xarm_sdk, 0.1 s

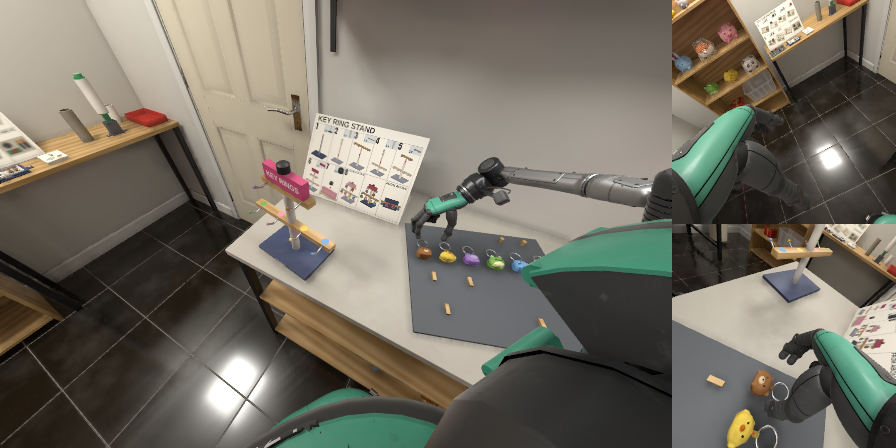R 372 -483 889, -21 14 -97, 56 83 0, 58, tips 15 10 124, 23 83 125, 6 83 125, -10 40 66, -21 39 59. L 253 463 1276, 11 -17 -98, -82 -57 1, 96, tips 15 12 123, 21 -106 124, 4 -106 125, -13 -107 122, -28 -104 102. Base. Head -25 43. Camera 99 -35 1377, 63 -31 -72, -42 -91 2
right.set_servo_cartesian([372.3, -482.9, 889.0, 179.9, -14.8, 145.8])
right.set_gripper_position(516)
right.move_thumb(15.0, 10.0, 124.3)
right.move_index(23.4, 83.1, 125.0)
right.move_middle(6.0, 83.3, 125.0)
right.move_ring(-9.5, 39.7, 65.7)
right.move_little(-21.2, 39.2, 59.3)
left.set_servo_cartesian([252.6, 462.7, 1276.3, 179.6, -11.6, -55.1])
left.set_gripper_position(850)
left.move_thumb(15.0, 12.0, 123.1)
left.move_index(21.1, -105.7, 124.2)
left.move_middle(4.0, -106.2, 125.3)
left.move_ring(-12.6, -106.9, 121.5)
left.move_little(-28.1, -104.4, 102.2)
base.move(0.0, 0.0, 0.0)
head.move(-24.9, 42.8)

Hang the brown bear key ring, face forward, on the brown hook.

right.set_servo_cartesian([370.5, -479.9, 880.7, 179.9, -14.8, 146.3])
right.set_gripper_position(511)
right.move_thumb(14.8, 10.4, 123.8)
right.move_middle(6.0, 84.1, 125.1)
right.move_ring(-9.6, 39.7, 65.8)
right.move_little(-20.7, 38.9, 58.7)
left.set_servo_cartesian([252.5, 462.8, 1276.2, 179.6, -11.6, -55.1])
head.move(-25.0, 42.7)
